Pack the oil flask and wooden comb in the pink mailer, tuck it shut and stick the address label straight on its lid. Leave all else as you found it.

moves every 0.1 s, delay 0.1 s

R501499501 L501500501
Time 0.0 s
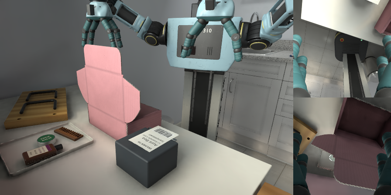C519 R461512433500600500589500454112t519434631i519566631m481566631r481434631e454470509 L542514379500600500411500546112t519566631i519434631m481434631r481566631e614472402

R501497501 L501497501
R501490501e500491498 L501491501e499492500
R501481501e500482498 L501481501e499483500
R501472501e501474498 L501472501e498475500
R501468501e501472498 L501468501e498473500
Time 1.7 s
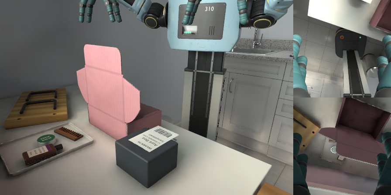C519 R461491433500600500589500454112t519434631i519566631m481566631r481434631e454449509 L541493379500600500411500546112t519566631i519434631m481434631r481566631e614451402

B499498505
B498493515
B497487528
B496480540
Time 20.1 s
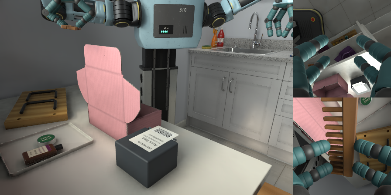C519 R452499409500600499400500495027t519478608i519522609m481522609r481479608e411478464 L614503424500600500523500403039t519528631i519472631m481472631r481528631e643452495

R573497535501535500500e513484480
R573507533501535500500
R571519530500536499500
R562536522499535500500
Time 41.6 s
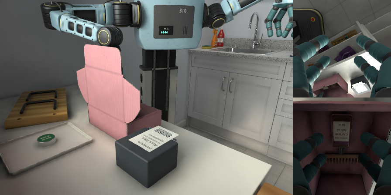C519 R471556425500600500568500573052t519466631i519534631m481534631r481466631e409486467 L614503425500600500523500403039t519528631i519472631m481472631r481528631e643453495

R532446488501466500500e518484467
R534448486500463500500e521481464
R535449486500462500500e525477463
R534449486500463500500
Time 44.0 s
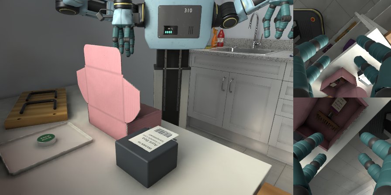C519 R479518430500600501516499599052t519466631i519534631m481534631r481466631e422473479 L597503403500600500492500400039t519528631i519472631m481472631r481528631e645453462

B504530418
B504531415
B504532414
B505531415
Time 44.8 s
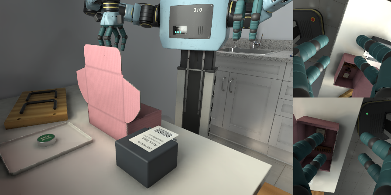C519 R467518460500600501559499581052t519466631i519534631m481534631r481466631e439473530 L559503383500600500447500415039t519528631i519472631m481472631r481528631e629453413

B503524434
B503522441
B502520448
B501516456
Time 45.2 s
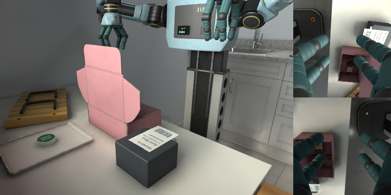C519 R466518471500600501571500570052t519466631i519534631m481534631r481466631e448473543 L544503380500600500435500424039t519528631i519472631m481472631r481528631e620453400

B501512465
B501509475
B501506485
hold
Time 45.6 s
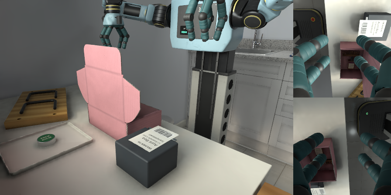C519 R466518478500600500578500563052t519466631i519534631m481534631r481466631e457473553 L535503380500600500428500431039t519528631i519472631m481472631r481528631e611453391

hold
hold
hold
hold
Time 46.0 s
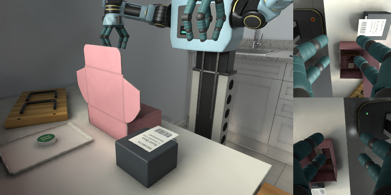C519 R466518478500600501578499563052t519466631i519534631m481534631r481466631e457473553 L535503380500600500428500431039t519528631i519472631m481472631r481528631e611453391

hold
R501501500 L501501500
R501505501e500506499 L501505501e499506500
R501513501e500514499 L501513501e499514500
R501522501e500522499 L501522501e499522500
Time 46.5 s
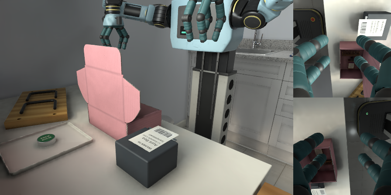C519 R466520478500600501578499563052t519466631i519534631m481534631r481466631e457475553 L535504380500600500428500431039t519528631i519472631m481472631r481528631e611454391

R501529501e500527499 L501529501e499527499
R500532500e499529499 L501532501e499529499
R500531501e500529499 L501531501e499529499
R501528501e500528499 L501528501e499528499
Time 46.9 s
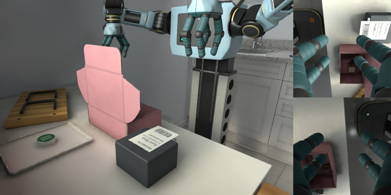C519 R466530478500600501578499563052t519466631i519534631m481534631r481466631e457484553 L535515380500600500428500431039t519528631i519472631m481472631r481528631e611464391

R501525501e500526499 L501526501e498526500
R501525501e500526499 L501525501e498526500
R501524500e500526499 L501524500e498526500
R501519500e500524498 L501519500e498524501
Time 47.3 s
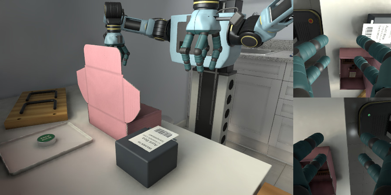C519 R466539478500600501578499563052t519466631i519534631m481534631r481466631e457493553 L535524380500600500428500431039t519528631i519472631m481472631r481528631e611473391

Le498515501
hold
R501500501
hold
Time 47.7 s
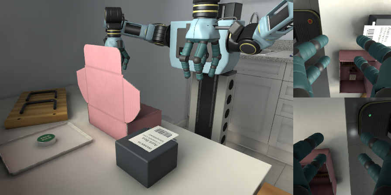C519 R466542478500600500578500563052t519466631i519534631m481534631r481466631e457497553 L535526380500600500428500431039t519528631i519472631m481472631r481528631e611476391

hold
hold
hold
R498496496t500505500i500495500m500495500r500505500 L496499501
R495491489499499500500 L490499500500500501500
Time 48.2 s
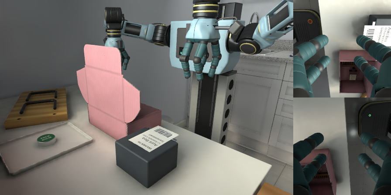C519 R466542478500600501578499563050t519467631i519533631m481534631r481467631e457497553 L535527380500600500428500431039t519528631i519472631m481472631r481528631e611476391

R488483476498499501500i500495500m500495500r500505500 L478498499500500502500
R483476465497498501500 L468498498499500503500
R478470456496498501500t500506499i500490498m500490498r500510498 L460497498499500504500
R477467451495497501500t500502500i500495499m500496499r500505499 L456497498499499504500
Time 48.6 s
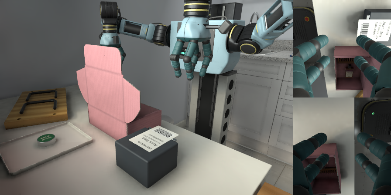C519 R461535467500600498576501564039t519472630i519527631m481528631r481473631e456494543 L526526379498600500428498431039t519528631i519472631m481472631r481528631e603475392

R476468449495497502500t500507499i500488498m500489498r500511498 L454496498499499504500
R476472448495497502500t500498501i500504501m500503501r500496501 L453496498499499504500
R476479448495497502500 L454496498499500505500
R476486448495497502500m500506501 L454496498499500505500
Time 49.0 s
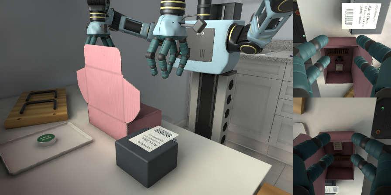C519 R452525450499600494574505567035t519474631i519524631m481525630r481475631e457489527 L510525378494600499428495430039t519528631i519472631m481472631r481528631e588475394

R477493448495498502500 L455496498499500505500
R478497451495498502500 L459496498499499504500
R482499460 L468497498499499504500
R487499472497499502500 L478498499
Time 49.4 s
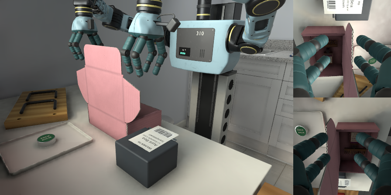C519 R444523433499599489572508569039t519472631i519528631m481527631r481472631e462489511 L495524378489599499429492430039t519528631i519472631m481472631r481528631e575477398

R493499485 L489498500
L496498501499500501500
R500500499
hold
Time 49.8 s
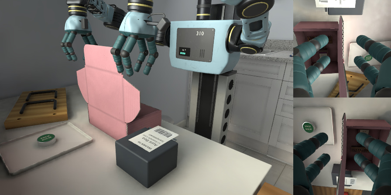C519 R442523429498599488572510569039t519472631i519528631m481528631r481472631e464489507 L492523377488599498429490430039t519528631i519472631m481472631r481528631e572478399

hold
hold
R501506501t500505500i500495500m500496500r500505500 L500506500t500494500i500506500m500506500r500494500
R502512500500500499500 L499513500501501499500
R501521499501500498500t500505500i500495500m500496500r500505500 L498522500t500494500i500506500m500506500
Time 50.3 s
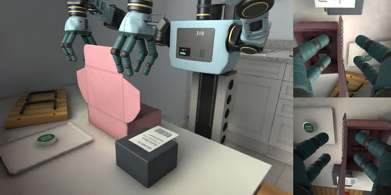C519 R442525429497599488572510569033t519476631i519525631m481525631r481475631e463489507 L492525377488599498429490430032t519524631i519476631m481476631r481524631e572479399

R501526498502500498500t500505500i500495500m500496500r500505500 L497527500502501498500t500494500i500506500m500506500r500494500
R501527498502500498500t500505500i500495500m500496500r500505500 L498527500502500498500t500494500i500506500m500506500r500494500
R501523498502500499500t500505500i500495500m500496500r500505500 L499523500502500498500t500494500i500506500m500506500r500494500
R501517499501500499500t500505500i500495500m500496500r500505500 L500517500t500494500i500506500m500506500r500494500
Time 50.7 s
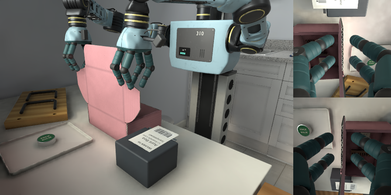C519 R442534428500600490572507569021t519482631i519519631m481521631r481481631e463493506 L490534377491600500428494431018t519517631i519483631m481483631r481518631e570483398

R501511500501500499500t500505500i500495500m500496500r500505500 L500511501t500494500i500506500m500506500r500494500
R501506501t500505500i500495500m500496500r500505500 L500506501t500494500i500506500m500506500r500494500
R501503501t500505500i500495500m500496500r500505500 L501503501501499500500t500494500i500506500m500506500r500494500
R502501502501505499500t500505500i500495500m500496500r500505500 L502501502502495499500t500494500i500506500m500506500r500494500
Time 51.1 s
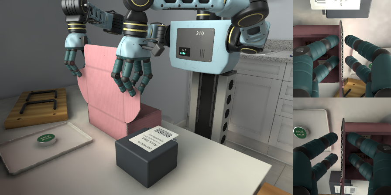C519 R442537428501600491572505569010t519488631i519514631m481516631r481486631e463495505 L490537377491600501428494430004t519509631i519489631m481489631r481511631e569484398

R503500503503510497500t500505500i500495500m500496500r500505500 L503500503503490497500t500495500i500506500m500506500r500494500
R505500504504517496500t500505500i500495500m500496500r500505500 L504500505504484496500t500498499i500502499m500503499r500498499
R506500505504522494500t500501500i500495500m500496501r500505500 L505500506505479496500t500495497i500507496m500507496r500495497
R509500506503527494500i500495500m500496501r500505500e501497500 L506501508506473497500t500492496i500511494m500512494r500491495
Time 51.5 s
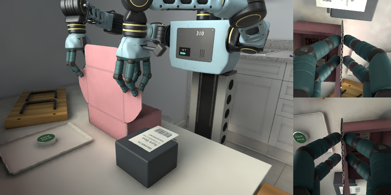C519 R443537428504600494583500556001t519492632i519509631m481512631r481492631e463495504 L491537378494600504440500420000t519508632i519492631m481491632r481507631e568485399

R510500506502531493500i500500499m500496500r500504500 L507500510507468497500t500490495i500513494m500515493r500489495e501497500
R512500506501535493500t500502499i500499500m500499500r500501500 L507500512508465498500i500511494r500491495e506495499
R514500506500537492500t500507498i500495498m500494498r500505498 L506500513508463500500i500511495r500492496
R514501505499538491500t500510496i500489495m500489495r500509495 L505500514508462502500m500514493
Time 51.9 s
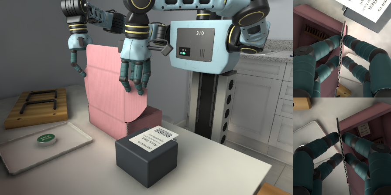C519 R446537430510599493598492521000t519490632i519507631m481511632r481494631e462494507 L493537381494599510475508404000t519507631i519493631m481492631r481506630e570483398

R515501504498538491500t500511495i500487494m500486493r500512494 L504500514508462503500
R515501503496538492500r500512494 L503500515508462504500
R515501502494539493500i500487494 L503501515508461505500
R516501501492540493500 L501501516508460507500
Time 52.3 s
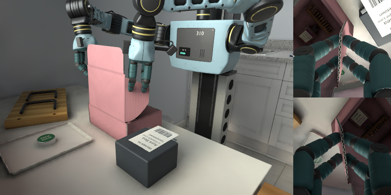C519 R451538431513598484596483477000t519492631i519506631m481509631r481495631e459494515 L494538386484598514519517403000t519507631i519492631m481493631r481507630e578480395

R516501500491541493500 L500501516508459509500
R516502499490540493500 L499501516507460510500i500513494r500490496e525486499
R515502499489536494500 L500502514506463511500e524488499
R513502500489528496500 L501502513503471511500e522493498
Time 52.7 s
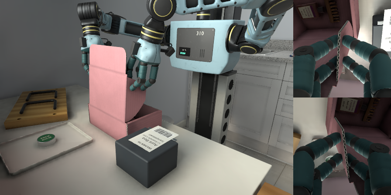C519 R456538430508594468574472439000t519492631i519507631m481509631r481494631e456495524 L493538391468594510558528424000t519506631i519492631m481493631r481507630e587475394

R511503502489520498500 L502503511501480511500
R510504504489511502500 L505504510498490511500
R510506507488504506500 L508506509495496512500
R511509510487500509500 L511508510491501513500e523497498
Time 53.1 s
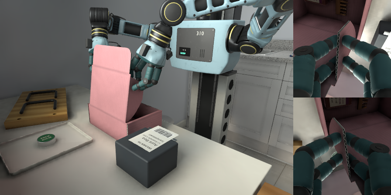C519 R459540431500589455562465430000t519493631i519507631m481509631r481494631e455496532 L494540394455589502567536435000t519506630i519492631m481493631r481507630e594473393

R511511512486497512500 L513510512489502514500e524500497
R512513513486497513500t499508497 L513512512487503514500e523504496
R512514513485496514500 L513515515487505514500e522514491
R511515512485496513500 L511516515488506514500e527549477
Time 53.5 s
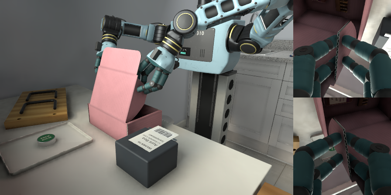C519 R462543435489580441570464438000t519493631i519507631m481510631r481495631e455499542 L498544397441580492559536428000t519506630i519492631m481492631r481507630e602474392

R510515511486495513500 L511515512488506514500e531575471
R510515510487495512500i500485492 L510514507488504514500e529586475
R510515509487495513500 L510515504487503514500e526576486
R509516508488495513500 L509515503487503513500t500493497i500515492m500512494e522565494
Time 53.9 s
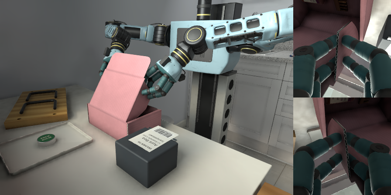C519 R465548438481568429578466447000t518493631i519507631m481509631r481494631e456503551 L501548401428568485549534419000t519506630i519491632m481493631r481508630e612499384

R508516507489495513500 L509515504487503512500
R507516506490496512500e504536513 L508515504487503510500e517549504
R506516506491497512500e505543514 L507515504487502509500e515544506
R504515506491498512500t500507498m500489495r500513494e507543513 L506515503488502509500e512540509
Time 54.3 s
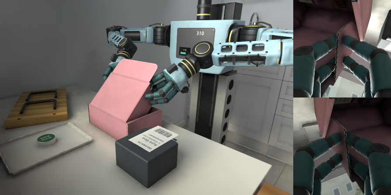C519 R467553440475555421585472454000t518493631i519508631m481509631r481494631e457514556 L504553402420555479542528413000t519506630i519492631m481493631r481508630e618516384

R503513505492499511500e508533511 L504512502490501508500e511531507
R502509503495499507500e506522507 L503508501493501505500e507520505
Re503511503
L501502500
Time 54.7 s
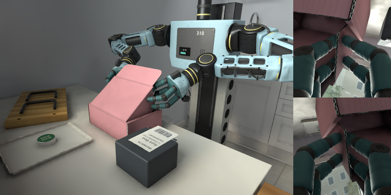C519 R468556441471547417587477457000t519493631i519508631m481509631r481494631e459522559 L505556403415547475539523411000t519506630i519492631m481493631r481507630e621523386

hold
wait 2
R501500501t500503498i500492496m500494497r500507497 L501500500t500496498i500508496m500507497r500495498
R501499502t500501500i500501500m500499500r500499500 L501499501500500500500t500499500i500501500m500501500r500501500e501504501
R502498502t500498500i500502500m500502500r500498500e501504502 L502499501t500502500i500498500m500498500r500502500e501506502
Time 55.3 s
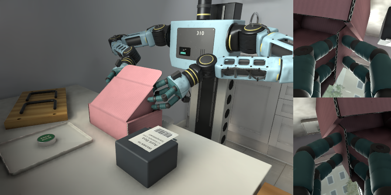C519 R468556441471547417588478457000t519493631i519508632m481510631r481494631e459522559 L505556403415547475539523411000t519507630i519491632m481492631r481508630e622524386

R502498502500499500500t500496500i500504500m500504500r500496500e502504503 L502499501t500504500i500496500m500496500r500504500e501508502
R502498503501496499500t500489500i500510499m500510499r500489500e502501507 L503499501t500511500i500490499m500489499r500510500
R503498506501492498500t500475499i500521499m500522499r500477499 L503499502499502500500t500517500i500487499m500486500r500516500
R505495513501484499500t500468499i500530499m500530500r500469500 L507497504500508499500t500517500r500511501e514498504
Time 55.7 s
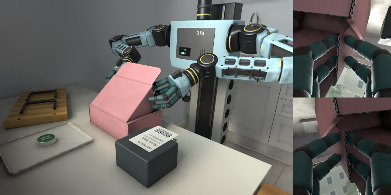C519 R469555442474548416589477459014t519485631i519515632m481516631r481486631e460522561 L505555403415547475539523411014t519515631i519485632m481486631r481515631e623525387

R505493521500477500500t500476500m500523500r500474500 L511495505501515499500t500507500i500494500e524491506
R498493526499476501500t500488500r500484500 L516494503501518499500t500499500i500498500r500501500
R488494528499478501500t500497500i500507500 L519494500500518501500t500497500
R479495527499482502500 L520495497499517501500
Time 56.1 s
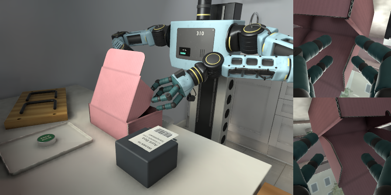C519 R470554449495549413596477482068t519457631i519541631m481541631r481459631e465515573 L509554405413548489524523406031t519524631i519477631m481477631r481523631e632521389

R473493521502483506500 L521496492498517501500
R473492512507483511500 L523496486497518500500
R475491504512481515500 L524494479497518500500
R477490497518479520500 L521488479493519502500
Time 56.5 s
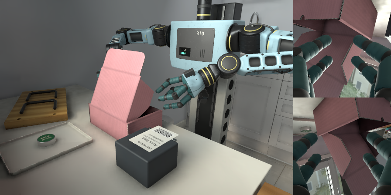C519 R462552455508553416599486501070t519457631i519543631m481542631r481457631e467512576 L516553402412548506504520402030t519523631i519477631m481477631r481523631e641514393

R476488489524478528500 L515479484486522504500
R475486482529477535500 L509470492478525506500
R474485477532478540500 L503465499472527506500
R472486473533478541500 L500463504470526507500
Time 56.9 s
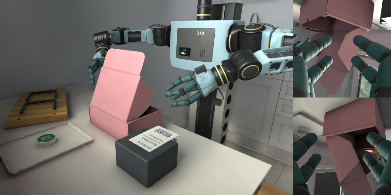C519 R454549452508577437595513527070t519457631i519543631m481542631r481457631e458511560 L521546397414547520479503402030t519523631i519477631m481477631r481523631e644511395

R470488470532479541500 L498463505469525507500
R468494465528481536500 L497463507469524507500
R466503460521486527500 L495464507469524507500
R465512456514492517500 L492467511471523507500
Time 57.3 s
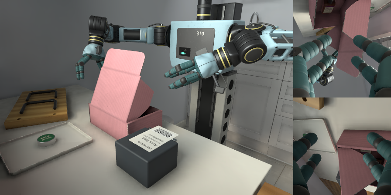C519 R443546442483593467574535558070t519457631i519543631m481542631r481457631e454506533 L520533398417548528453467418030t519523631i519477631m481477631r481523631e641511393

R464519455507496509500 L487472518475520506500
R468520459 L484479521479516505500
R475517469 L484486521485511503500e480498488
R483512480 L488491516491507502500
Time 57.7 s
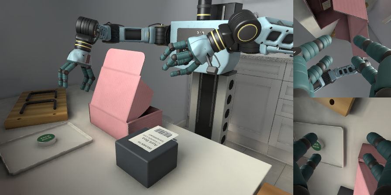C519 R431552428476594475567535566070t519457631i519543631m481542631r481457631e457508516 L516525403420551532440443444030t519523631i519477631m481477631r481523631e634511389

R491506490499501502500 L494495510496504501500
hold
hold
hold
